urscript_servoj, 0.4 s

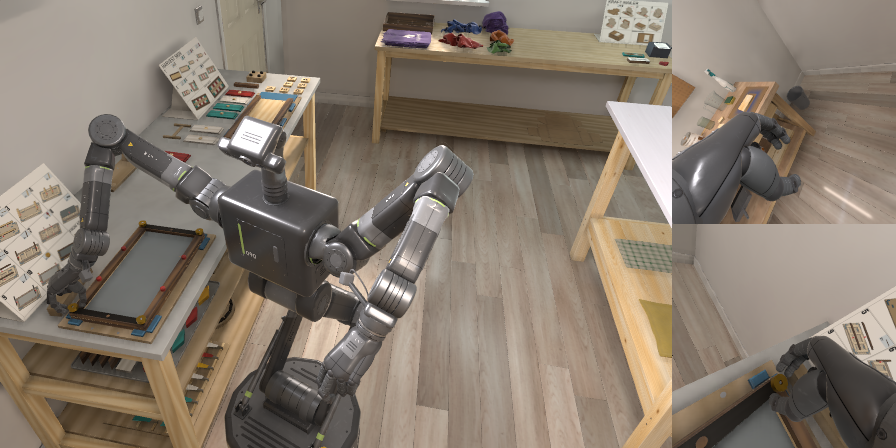R joints -16 121 -10 124 53 -48 104, 388 -452 61, -1 0 -100, 78 -63 -1, 32, tips 15 23 124, 24 69 125, 6 70 125, -10 40 63, -21 39 57. L joints 22 146 -27 120 -20 37 146, 331 393 271, 0 -1 -100, -95 30 0, 46, tips 15 -16 124, 24 -77 125, 6 -77 125, -10 -40 66, -22 -39 60. Torso joints 296. Base. Camera 832 674 1119, -68 -40 -62, -52 85 1
servoj([-0.2771, 2.1203, -0.1722, 2.1669, 0.9266, -0.8462, 1.8177]) # right
rq_move(171) # right
set_thumb([0.015, 0.023, 0.124]) # right
set_index([0.024, 0.069, 0.125]) # right
set_middle([0.006, 0.070, 0.125]) # right
set_ring([-0.010, 0.040, 0.063]) # right
set_little([-0.021, 0.039, 0.057]) # right
servoj([0.3759, 2.5567, -0.4697, 2.0912, -0.3434, 0.6455, 2.5536]) # left
rq_move(133) # left
set_thumb([0.015, -0.016, 0.124]) # left
set_index([0.024, -0.077, 0.125]) # left
set_middle([0.006, -0.077, 0.125]) # left
set_ring([-0.010, -0.040, 0.066]) # left
set_little([-0.022, -0.039, 0.060]) # left
set_torso([0.296])
set_base([0.000, 0.000, 0.0000])

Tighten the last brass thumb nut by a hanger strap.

servoj([-0.2378, 2.2892, -0.4816, 2.0274, 0.9072, -0.0153, 1.2298]) # right
set_middle([0.006, 0.071, 0.125]) # right
set_ring([-0.010, 0.040, 0.066]) # right
set_little([-0.021, 0.039, 0.060]) # right
servoj([0.3752, 2.5582, -0.4675, 2.0893, -0.3429, 0.6467, 2.5545]) # left
set_index([0.024, -0.076, 0.125]) # left
set_little([-0.021, -0.039, 0.059]) # left
set_base([0.000, 0.000, -0.0001])
